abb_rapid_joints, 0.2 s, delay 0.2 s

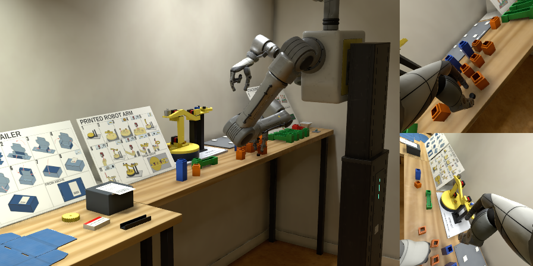R joints 50 47 -40 138 57 -88 42, 528 -89 322, -1 0 -100, 74 68 0, 22, tips 14 24 134, 16 78 135, 7 46 80, -11 43 71. L joints 36 14 -83 110 -1 -89 78, 430 -107 39, 0 1 -100, -95 32 0, 16, tips 15 -28 134, 16 -73 136, 7 -47 80, -11 -43 72. Torso joints 814. Base. Camera -759 2057 604, 57 -80 -20, -82 -58 0
T_ROB_R: MoveAbsJ [49.9,47.1,-40.1,137.7,56.7,-87.8,41.8], vmax, fine, tool0;
T_ROB_R: g_MoveTo 22.3;
T_ROB_R: Set_thumb [14.2,24.0,134.1];
T_ROB_R: Set_index [16.1,78.4,135.4];
T_ROB_R: Set_middle [6.6,46.5,79.9];
T_ROB_R: Set_ring [-10.6,43.4,70.9];
T_ROB_L: MoveAbsJ [35.7,13.7,-83.4,110.3,-0.6,-89.0,78.0], vmax, fine, tool0;
T_ROB_L: g_MoveTo 15.7;
T_ROB_L: Set_thumb [14.8,-28.0,134.4];
T_ROB_L: Set_index [16.3,-73.0,135.8];
T_ROB_L: Set_middle [6.8,-46.7,79.9];
T_ROB_L: Set_ring [-10.8,-43.5,71.6];
Set_torso [814.5];
Set_base [0.0,0.0,0.0];

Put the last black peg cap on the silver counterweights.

T_ROB_R: g_MoveTo 22.5;
T_ROB_R: Set_thumb [14.3,23.8,134.2];
T_ROB_R: Set_index [15.9,77.7,135.4];
T_ROB_R: Set_middle [6.5,46.7,80.2];
T_ROB_R: Set_ring [-10.6,43.6,70.9];
T_ROB_L: MoveAbsJ [35.6,13.9,-83.3,110.3,-0.6,-88.8,77.9], vmax, fine, tool0;
T_ROB_L: g_MoveTo 15.2;
T_ROB_L: Set_thumb [14.4,-28.0,134.4];
T_ROB_L: Set_index [16.1,-72.8,135.7];
T_ROB_L: Set_middle [6.7,-47.6,80.2];
T_ROB_L: Set_ring [-10.8,-43.1,71.3];
